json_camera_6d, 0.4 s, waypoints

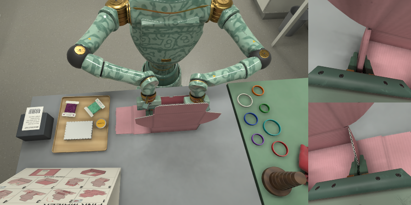R -23 81 949, 2 83 56, -99 7 -7, 3. L 201 72 958, 6 74 67, -100 9 -1, 15. Base. Camera 911, 2 -45 -89
{"right": {"position": [-0.023, 0.081, 0.949], "rotation": [0.100, 0.554, -0.827, -0.995, 0.071, -0.073], "gripper": 0.003}, "left": {"position": [0.201, 0.072, 0.958], "rotation": [0.065, 0.664, -0.744, -0.996, 0.087, -0.009], "gripper": 0.015}, "base": [0.000, 0.000, 0.000]}

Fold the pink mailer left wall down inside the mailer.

{"right": {"position": [-0.026, 0.085, 0.954], "rotation": [0.105, 0.548, -0.830, -0.994, 0.067, -0.082], "gripper": 0.000}, "left": {"position": [0.204, 0.081, 0.973], "rotation": [0.062, 0.668, -0.742, -0.995, 0.097, 0.005], "gripper": 0.013}, "base": [0.000, 0.000, 0.000]}
